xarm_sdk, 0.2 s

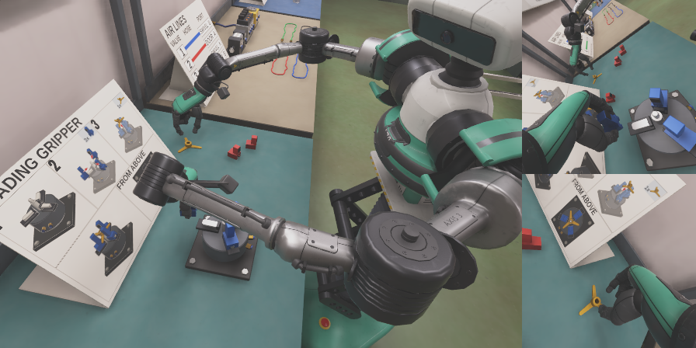R 638 -198 64, 1 1 -100, 92 39 1, 15, tips 15 26 125, 15 68 126, 6 43 74, -10 40 66, -22 39 60. L 570 145 119, 0 0 -100, -5 100 0, 20, tips 15 -28 124, 24 -64 126, 6 -64 125, -10 -43 56, -22 -42 51. Base. Camera 461 548 634, -7 -71 -70, -99 0 10
right.set_servo_cartesian([637.6, -197.9, 64.0, 179.3, 0.0, 113.1])
right.set_gripper_position(132)
right.move_thumb(15.3, 25.7, 124.7)
right.move_index(15.0, 67.8, 125.6)
right.move_middle(6.0, 43.3, 73.9)
right.move_ring(-9.9, 40.2, 65.8)
right.move_little(-21.6, 39.0, 60.0)
left.set_servo_cartesian([569.9, 145.2, 118.6, 180.0, 0.0, -177.4])
left.set_gripper_position(179)
left.move_thumb(15.2, -28.4, 123.8)
left.move_index(23.5, -63.6, 125.6)
left.move_middle(6.0, -63.7, 124.9)
left.move_ring(-10.0, -42.9, 55.7)
left.move_little(-21.8, -41.6, 51.0)
base.move(0.0, 0.0, 0.0)

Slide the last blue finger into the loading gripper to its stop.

right.set_servo_cartesian([637.6, -198.1, 64.1, 179.3, 0.0, 113.1])
right.set_gripper_position(127)
right.move_thumb(15.2, 25.8, 124.7)
right.move_index(15.6, 67.7, 125.7)
right.move_middle(6.2, 43.1, 74.7)
right.move_ring(-9.9, 40.2, 65.6)
right.move_little(-21.3, 38.7, 59.6)
left.set_servo_cartesian([570.3, 154.1, 110.2, 180.0, 0.0, -185.2])
left.set_gripper_position(48)
left.move_thumb(17.7, -52.9, 115.5)
left.move_index(21.5, -49.9, 121.3)
left.move_middle(5.9, -52.3, 120.8)
left.move_ring(-10.3, -42.4, 55.8)
left.move_little(-21.1, -40.7, 51.9)
